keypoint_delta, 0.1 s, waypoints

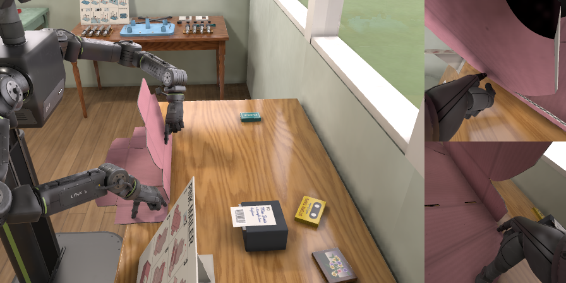R -196 777 856, -3 100 6, 88 0 48, 62, tips 11 -12 103, 13 90 104, 5 37 62, -9 34 55, -18 33 50. L -140 715 1205, 20 98 9, 23 -14 96, 0, tips 22 -70 73, 20 -121 81, 5 -34 54, -8 -32 49, -20 -31 46. Base. Camera 1567, 0 53 85, 100 1 0

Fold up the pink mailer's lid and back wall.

R500507499512500509486501495t504506501i498497501m500500500r500500500l500500500 L490501435499497515500499515t501500500i503500500m500501501r500500501l500500501 B500500500
